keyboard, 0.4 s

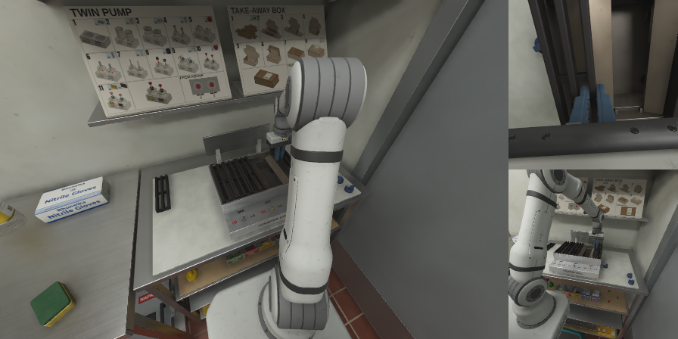R 107 486 599, 0 100 0, -92 0 -38, 9. Base. Camera 1542, 0 68 73, 100 0 0

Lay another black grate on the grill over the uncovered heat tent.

> d2 f16 w1 x9
